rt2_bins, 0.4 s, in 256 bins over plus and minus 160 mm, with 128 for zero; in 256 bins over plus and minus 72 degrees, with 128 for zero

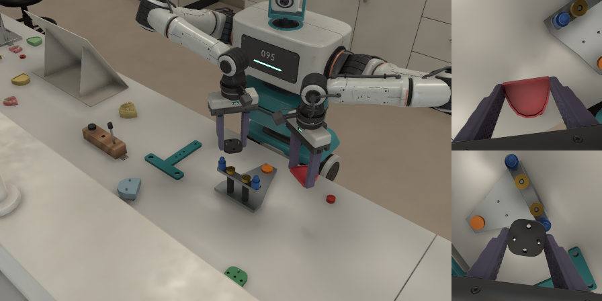R 340 29 172, 0 1 -100, 80 -60 0, 55. L 319 250 170, 0 0 -100, -42 -91 0, 71. Base. Camera 1139 672 966, -60 -50 -62, -65 76 1

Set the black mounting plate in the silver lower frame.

0 98 165 97 127 128 185 166 128 128 128 128 128 128 119 128 128 128
